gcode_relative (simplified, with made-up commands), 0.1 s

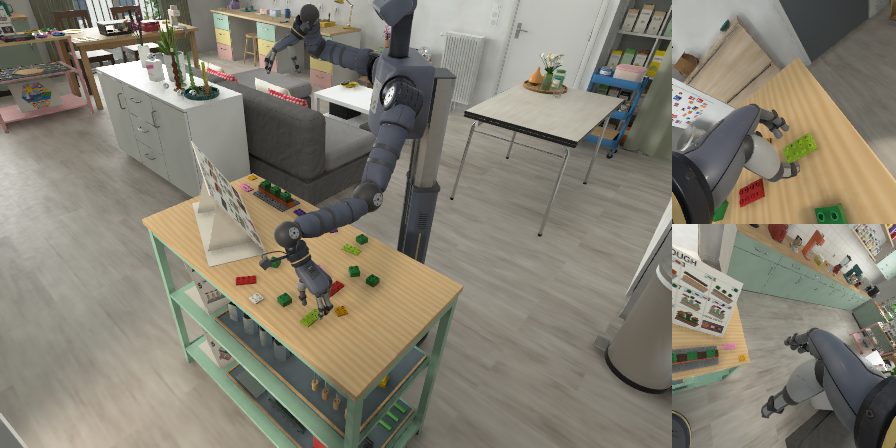R 461 -167 464, 0 0 -100, 100 0 0, 96, tips 15 -12 123, 21 106 124, 4 106 125, -13 107 122, -28 104 102. L 379 692 41, 0 0 -100, 71 -70 0, 50, tips 15 -13 125, 23 -82 126, 6 -75 123, -10 -41 66, -21 -39 60. Base. Camera 403 1501 893, -8 -82 -57, -100 8 3

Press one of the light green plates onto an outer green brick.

T2 G91 G1 X0.0 Y0.0 Z0.0 A0.0 B0.0 C0.0 S63.9
T2 M100 (thumb) 0.0 7.6 -1.1
T2 M100 (index) -2.1 -6.9 -1.5
T2 M100 (middle) 0.4 7.0 -16.5
